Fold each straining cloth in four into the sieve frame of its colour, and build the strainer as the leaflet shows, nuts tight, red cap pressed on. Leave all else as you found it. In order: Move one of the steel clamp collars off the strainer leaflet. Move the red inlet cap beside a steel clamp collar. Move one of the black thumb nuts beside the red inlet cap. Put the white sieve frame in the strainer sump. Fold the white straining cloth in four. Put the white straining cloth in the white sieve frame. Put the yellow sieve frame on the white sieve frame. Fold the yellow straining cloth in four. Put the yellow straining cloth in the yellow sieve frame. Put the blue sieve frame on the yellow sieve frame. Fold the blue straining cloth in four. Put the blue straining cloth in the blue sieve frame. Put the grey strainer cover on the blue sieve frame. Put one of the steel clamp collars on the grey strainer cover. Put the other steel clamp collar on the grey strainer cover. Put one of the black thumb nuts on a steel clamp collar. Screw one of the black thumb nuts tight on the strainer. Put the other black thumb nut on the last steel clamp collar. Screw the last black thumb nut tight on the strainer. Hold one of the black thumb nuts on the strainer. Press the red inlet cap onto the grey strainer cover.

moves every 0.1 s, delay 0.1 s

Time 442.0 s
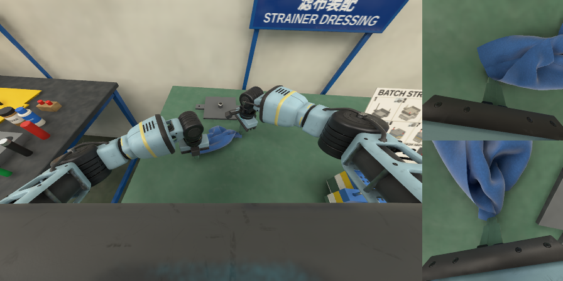C555 R541647363499600500461500592000e583570302 L485646328500600500598500520000e417591292 E500554

hold
R500499500 L499500500
R500497500 L499497500
R500493500 L500493500
R500489500 L501489500
R500486500 L501487500
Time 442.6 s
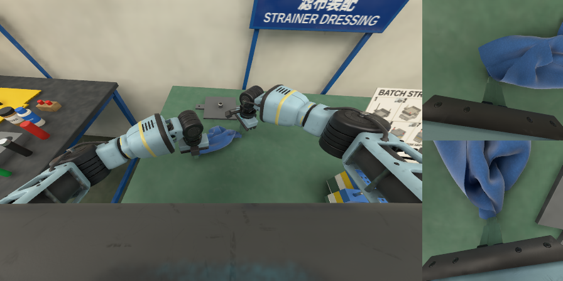C555 R541645363500600500461500592000e584570302 L485645328500600500598500520000e417591292 E500554

R500486500 L500486500
R500488500 L500487500
R500490499 L500490500
R500493499 L500493500
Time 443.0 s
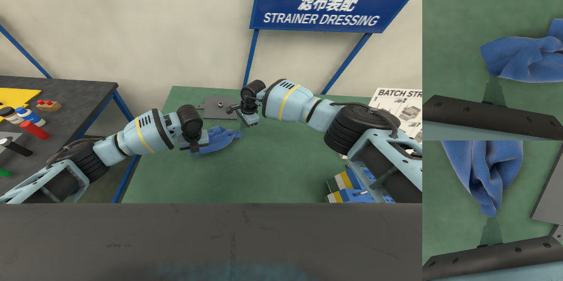C555 R541639363500600500461500592000e586566303 L485639328500600500598500520000e417588293 E500554

R500496500 L500495500
R500498500
hold
hold
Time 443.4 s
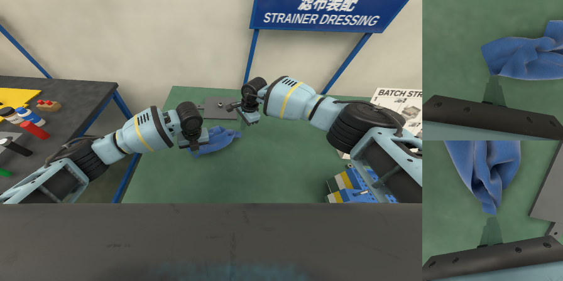C555 R541637363500600500461500592000e586566303 L485637328500600500598500520000e417588293 E500554

hold
R500501500500501499528 L500500500500503500500
R500501500500502499500 L500500499500506500500
R499500499500503500500 L500500498500510500500
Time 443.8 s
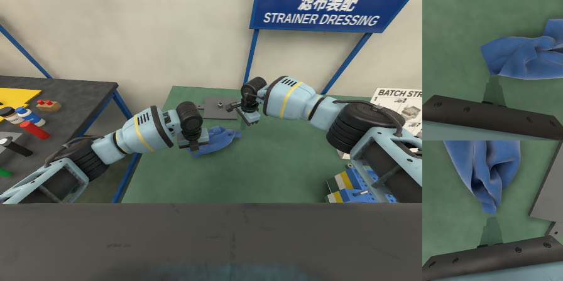C555 R541637363500600500462500592004e586566303 L485637328500600500599500517000e417588293 E500554

R499500499500504500500 L499500498500513500500
R500501499500505500500 L499500498500515500500
R500501499500505500500 L499500498500517500500
R500501499500505500500 L500500498500518500500
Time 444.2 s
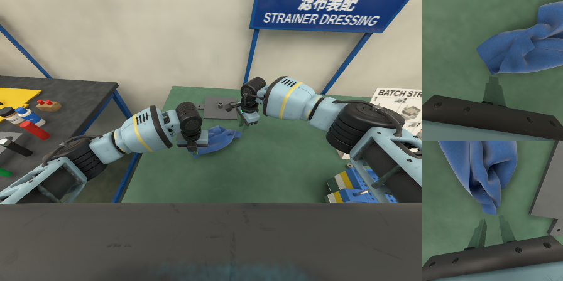C555 R541637363500600500469500595028e586566303 L485637327500600500600500493000e416587294 E500554

R500501498500506500500 L500500498500518500500
R500501498499506500500 L500500498500518500500e496493502
R500501499500505500500 L499499498500518500500
R499501499500505500500 L499499498500518500500
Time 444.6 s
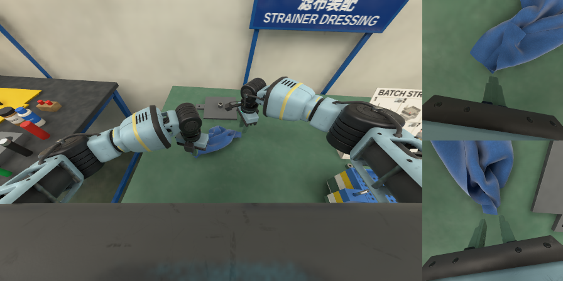C555 R541637362501600500476500597028e586566303 L485637327500600500595500469000e415585295 E500554

R500501498500506500500 L500500497500518500500
R500500499500506500500 L500499498500518500500
R500500499500506500500 L500500498500518500500
R500501499500505500500 L499501499500518500500
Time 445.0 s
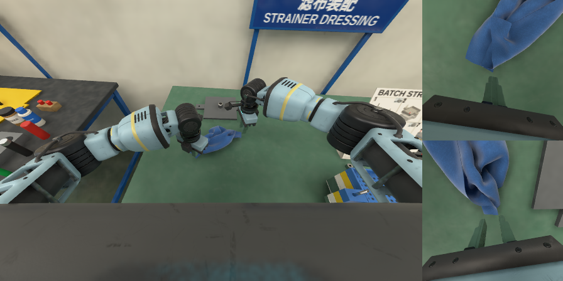C555 R540638362501600500486500599028e587566303 L484636326500600500581500442000e413583295 E500554

R500501499500505500500 L499500499500518500500
R500501499500506500500 L500500499500518500500
R499501498500506500500 L500500499500518500500
R500501498500505500500 L500501500500518500500
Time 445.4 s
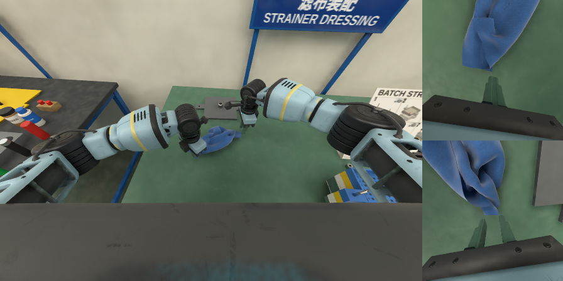C555 R540638361501600500493500600028e587567302 L484637325500600500565500424000e413582296 E500554

R500501499500505500500 L500501500500518500500
R499502499500505500500 L500501500500518500500
R499503499500503500500 L500501500500518500500
R499504499500502500500 L500501500500518500500
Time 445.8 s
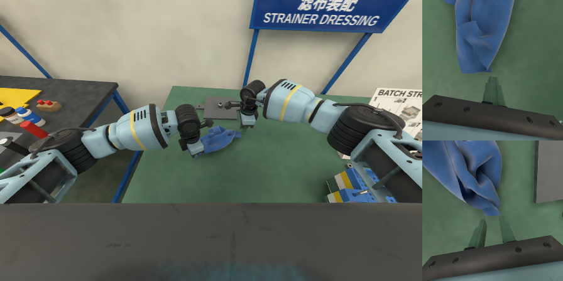C555 R540639360500600500501500600028e587567302 L484637325500600500538499408000e413580296 E500554

R498504500500502500500 L500501501500518500500e500494503
R498505500 L500501501500518500500
R498506499 L500501501500517500500
R498506499 L500501500500515500500
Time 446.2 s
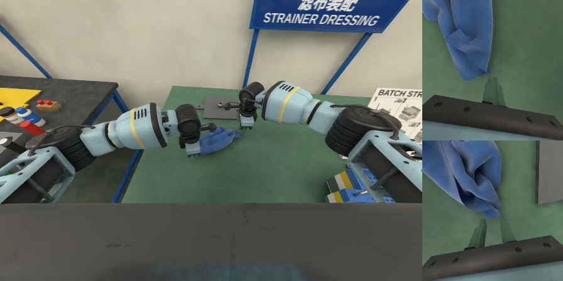C555 R540641360501600500502500600028e586568302 L484637325500600499515499401000e413578297 E500554

R498505500 L501501500500512500500
R498504500 L500501500500509500500
L500500500500506500500
hold
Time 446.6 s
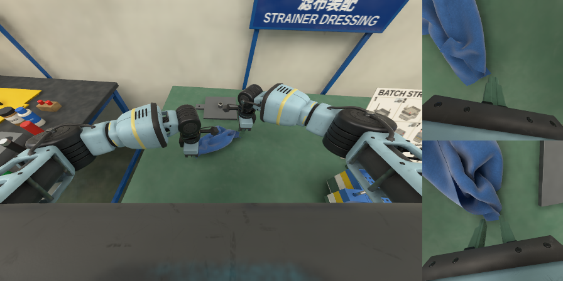C555 R539643360501600500502500600028e585569302 L484638325500600499498499400000e413578297 E500554

hold
hold
R500501500 L500502501
L500504501
R500502500 L501507501
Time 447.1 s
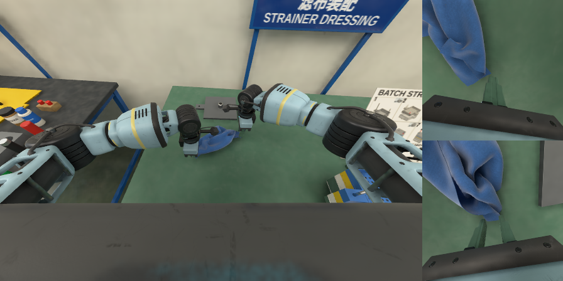C555 R539643360500600500502500600028e585569302 L484638326500600499497499400000e413578297 E500554

R499503500 L501509501501500500500
R499504500 L500511501
R499504501 L500512501
R500504501500500501500 L501510502
